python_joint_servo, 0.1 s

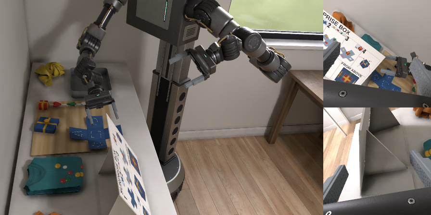R joints 39 1 -56 71 -29 -16 -136, 572 174 215, 35 83 -43, 87 -46 -18, 97. L joints -24 66 54 139 -60 -3 -62, 436 413 505, 81 -40 -42, -29 -91 31, 110. Torso joints 911. Base. Camera 1304 975 1040, -68 -48 -56, -65 75 14
right.servo_j([0.674, 0.025, -0.976, 1.242, -0.505, -0.279, -2.366])
right.gripper.move(0.097)
left.servo_j([-0.414, 1.157, 0.946, 2.434, -1.052, -0.050, -1.090])
left.gripper.move(0.110)
torso.move(0.911)
base.move(0.000, 0.000, 0.000)

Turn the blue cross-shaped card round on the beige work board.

right.servo_j([0.634, 0.028, -1.036, 1.175, -0.399, -0.299, -2.445])
